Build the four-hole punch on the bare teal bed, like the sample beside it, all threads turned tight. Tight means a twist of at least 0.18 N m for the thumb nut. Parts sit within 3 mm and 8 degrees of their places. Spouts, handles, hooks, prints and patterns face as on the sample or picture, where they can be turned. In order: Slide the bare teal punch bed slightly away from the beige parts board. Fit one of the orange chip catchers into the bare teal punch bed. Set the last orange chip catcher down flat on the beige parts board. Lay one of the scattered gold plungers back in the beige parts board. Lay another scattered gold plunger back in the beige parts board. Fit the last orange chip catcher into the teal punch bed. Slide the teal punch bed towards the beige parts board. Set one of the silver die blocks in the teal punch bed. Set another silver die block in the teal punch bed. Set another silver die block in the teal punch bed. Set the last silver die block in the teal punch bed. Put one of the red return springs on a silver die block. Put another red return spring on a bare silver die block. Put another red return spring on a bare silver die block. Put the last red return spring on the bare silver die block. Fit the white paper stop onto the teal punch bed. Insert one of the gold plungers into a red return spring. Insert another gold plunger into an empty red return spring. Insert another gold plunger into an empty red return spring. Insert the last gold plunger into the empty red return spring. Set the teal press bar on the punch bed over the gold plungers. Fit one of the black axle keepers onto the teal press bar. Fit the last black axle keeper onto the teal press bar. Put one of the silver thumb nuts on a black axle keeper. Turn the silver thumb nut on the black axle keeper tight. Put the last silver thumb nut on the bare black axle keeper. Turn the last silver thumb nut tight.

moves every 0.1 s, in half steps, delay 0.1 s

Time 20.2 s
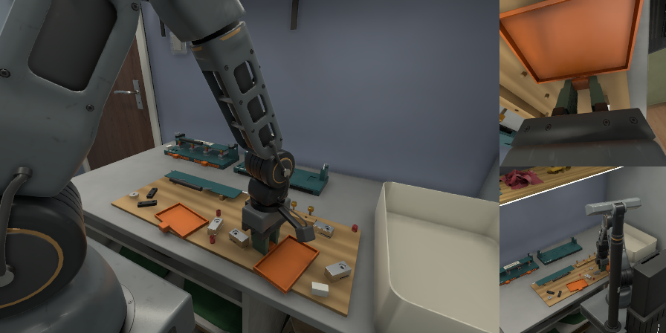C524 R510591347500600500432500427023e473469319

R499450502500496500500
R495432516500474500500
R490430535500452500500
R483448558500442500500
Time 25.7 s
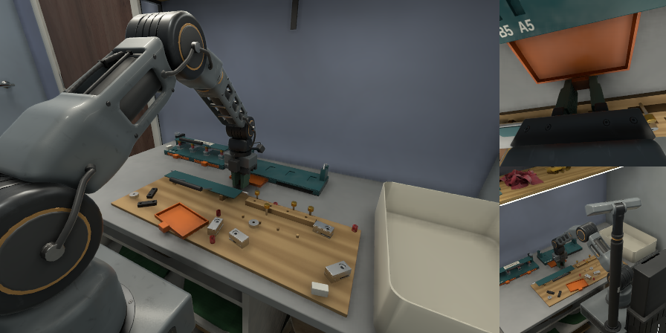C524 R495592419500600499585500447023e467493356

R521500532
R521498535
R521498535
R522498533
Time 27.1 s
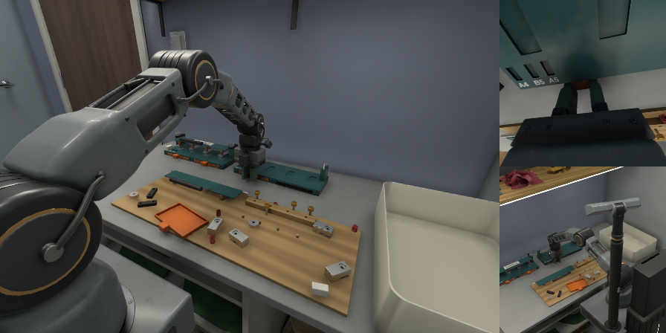C524 R503592431500600499585500447030e471505362

R500500500
hold
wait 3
R500476500
R497448498
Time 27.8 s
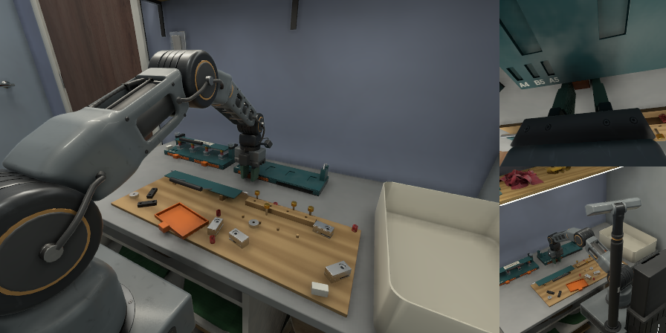C524 R503592431500600499585500447030e471505362

R488426483499502502500
R474422465495504503504
R456440442495506503500
R443468424495506503500
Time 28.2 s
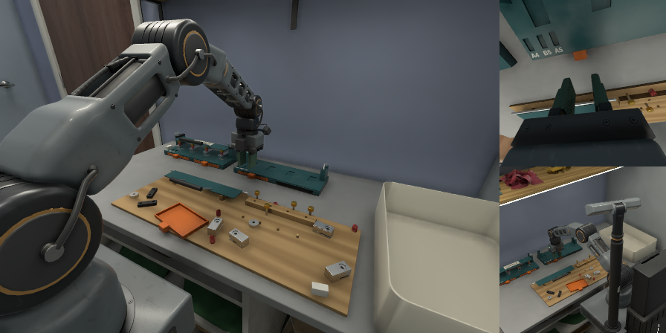C524 R499576426499600498584500445030e468495357

R436488414493504505500
R433496411492504504500
R434498412492506504500
R434500412493506505500
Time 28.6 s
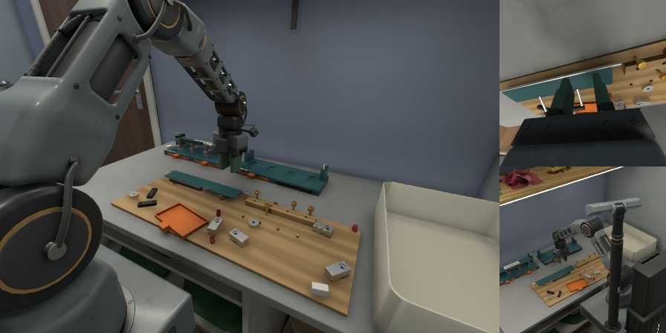C524 R485574408496600494582499442034e461480346

R434500412493506505500
R434500412493506505500
R436500414493504505500
R434502412493504505500
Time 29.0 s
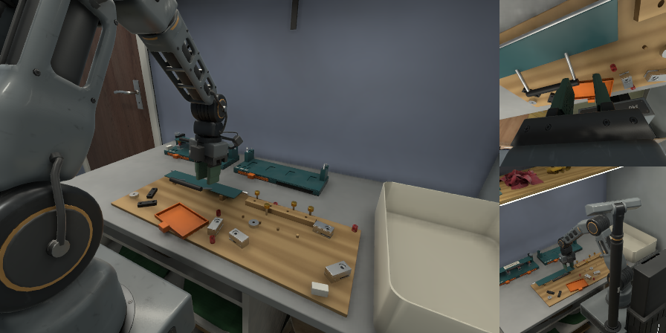C524 R471573389492599490579500439034e454470334

R433502411493506505500
R434504412493506505500
R434508412493506505500
R439516419493504505500
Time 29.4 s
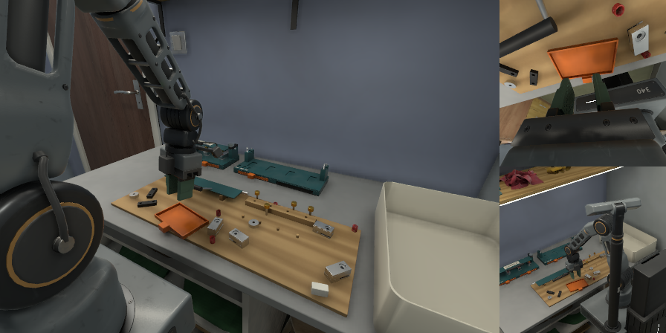C524 R456574370489598486577500436034e448464322

R455530441
R473538463499502502500
R488526483
hold
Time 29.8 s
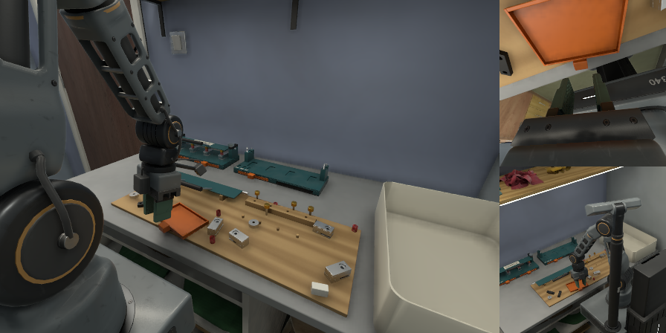C524 R447581358487598484575500434034e445462318

hold
hold
hold
R502522501
R500544503
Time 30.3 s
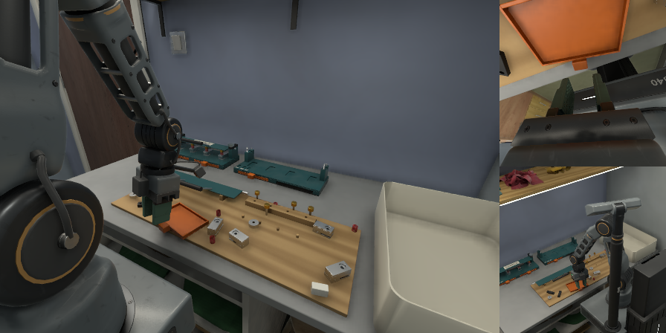C524 R447581359487598485575500434034e445462318

R500546503
R500534500
R500518500
R500506500
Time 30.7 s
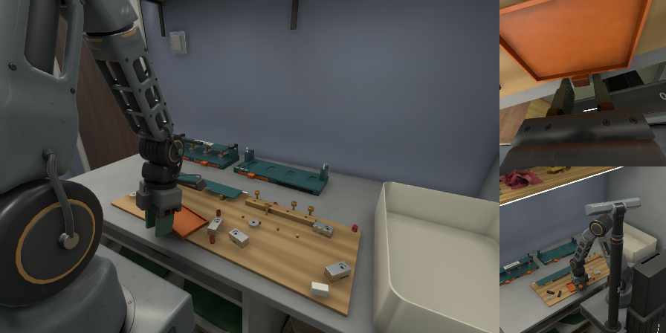C524 R447590359487598484575500434034e447466327

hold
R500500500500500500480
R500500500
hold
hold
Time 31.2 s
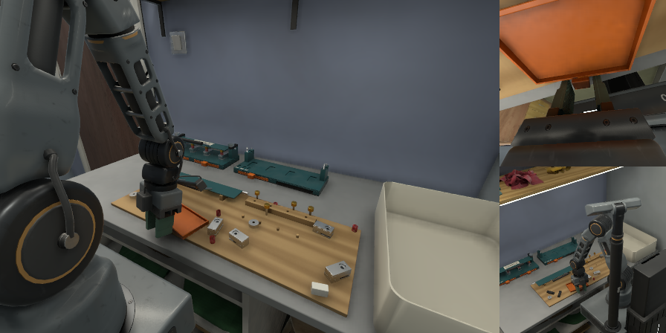C524 R447590359487598484575500434028e447466328

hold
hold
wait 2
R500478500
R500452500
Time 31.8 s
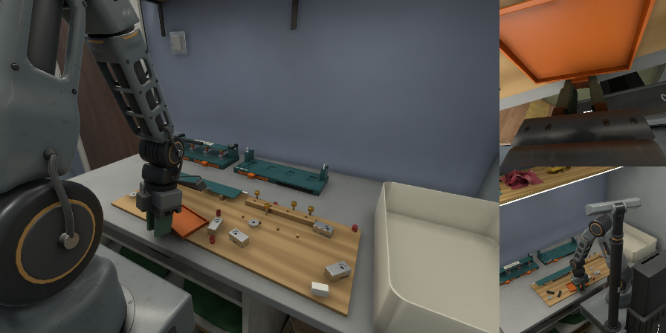C524 R447590359487598484575500434023e447466328

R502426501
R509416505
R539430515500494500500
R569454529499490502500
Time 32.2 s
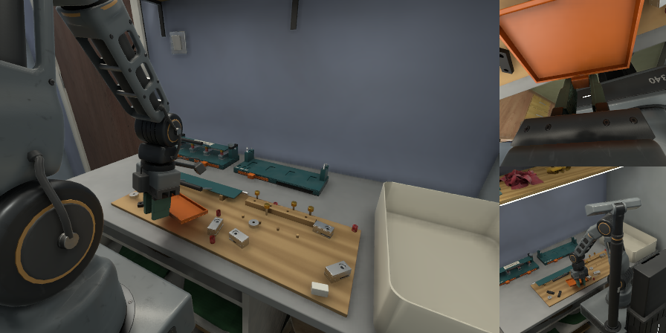C524 R448576359487598485575500434025e445461314

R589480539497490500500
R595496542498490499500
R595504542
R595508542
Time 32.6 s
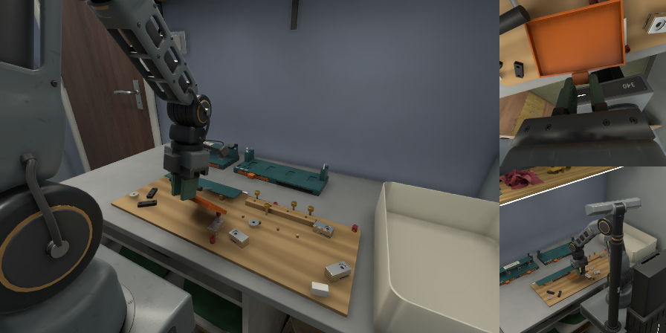C524 R465570366487598483580500440023e450462317

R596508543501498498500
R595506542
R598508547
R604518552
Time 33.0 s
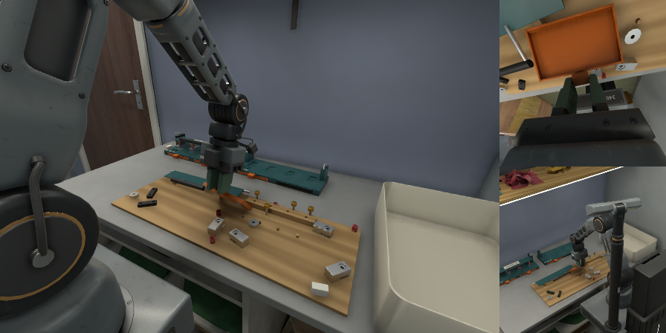C524 R484570374485597482583503444024e459467327

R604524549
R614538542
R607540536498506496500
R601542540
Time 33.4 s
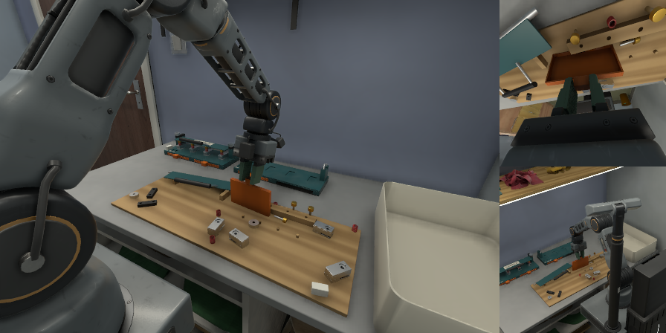C524 R507570385485597481581501442024e473479338

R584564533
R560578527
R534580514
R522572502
